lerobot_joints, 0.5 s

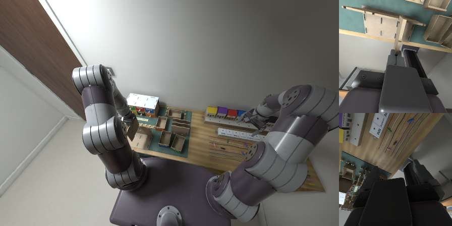R joints 26 28 12 97 0 44 21, 432 -369 365, -1 0 -100, -73 -69 0, 94. L joints 30 24 25 110 -4 23 -27, 344 357 282, -4 1 -100, 0 -100 0, 5. Torso joints 928. Base. Camera 15 15 965, 58 12 -81, 20 -98 0
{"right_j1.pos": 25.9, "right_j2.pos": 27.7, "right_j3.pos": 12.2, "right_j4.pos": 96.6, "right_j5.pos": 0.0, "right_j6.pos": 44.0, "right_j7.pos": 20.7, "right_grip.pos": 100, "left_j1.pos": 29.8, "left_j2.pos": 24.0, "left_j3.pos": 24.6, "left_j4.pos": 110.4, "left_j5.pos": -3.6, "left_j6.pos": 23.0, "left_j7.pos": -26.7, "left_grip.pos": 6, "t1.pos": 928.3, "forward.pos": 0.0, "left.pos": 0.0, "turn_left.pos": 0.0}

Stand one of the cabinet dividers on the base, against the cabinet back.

{"right_j1.pos": 26.0, "right_j2.pos": 27.7, "right_j3.pos": 12.2, "right_j4.pos": 96.6, "right_j5.pos": 0.0, "right_j6.pos": 44.0, "right_j7.pos": 20.6, "right_grip.pos": 100, "left_j1.pos": 29.7, "left_j2.pos": 25.2, "left_j3.pos": 25.1, "left_j4.pos": 109.7, "left_j5.pos": -3.2, "left_j6.pos": 22.0, "left_j7.pos": -26.9, "left_grip.pos": 0, "t1.pos": 928.3, "forward.pos": 0.0, "left.pos": 0.1, "turn_left.pos": 0.0}
